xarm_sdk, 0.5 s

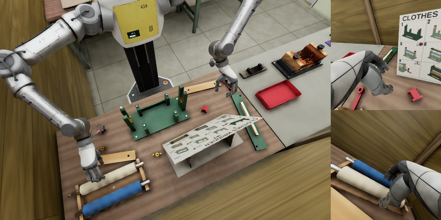R 717 -443 918, 41 -2 -91, 91 -10 41, 64, tips 12 11 134, 25 91 135, 7 91 135, -11 92 131. L 596 288 953, 24 -30 -92, -78 -63 0, 46, tips 13 -20 134, 26 -81 135, 7 -82 135, -11 -44 71. Base. Camera 914 -154 1687, -42 13 -90, 39 92 -5
right.set_servo_cartesian([716.7, -442.8, 918.1, 156.0, -1.5, 84.4])
right.set_gripper_position(521)
right.move_thumb(12.2, 11.2, 133.7)
right.move_index(24.5, 90.6, 135.2)
right.move_middle(6.7, 91.2, 135.0)
right.move_ring(-11.3, 91.7, 131.3)
left.set_servo_cartesian([595.6, 287.8, 953.5, 179.9, -22.9, -50.8])
left.set_gripper_position(374)
left.move_thumb(13.5, -19.6, 134.0)
left.move_index(25.9, -81.3, 135.5)
left.move_middle(7.1, -81.6, 135.0)
left.move_ring(-10.8, -43.7, 70.9)
base.move(0.0, 0.0, 0.0)

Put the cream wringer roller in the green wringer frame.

right.set_servo_cartesian([736.8, -435.0, 912.1, 156.1, -0.2, 89.7])
right.set_gripper_position(519)
right.move_thumb(12.4, 11.3, 133.8)
right.move_index(24.5, 90.5, 135.2)
right.move_middle(6.7, 91.0, 135.0)
right.move_ring(-11.3, 91.5, 131.3)
left.set_servo_cartesian([595.0, 287.7, 954.1, 179.8, -23.0, -50.8])
left.move_thumb(13.6, -19.5, 134.0)
left.move_index(25.8, -81.4, 135.5)
left.move_middle(7.1, -81.1, 134.9)
left.move_ring(-10.8, -43.7, 71.0)
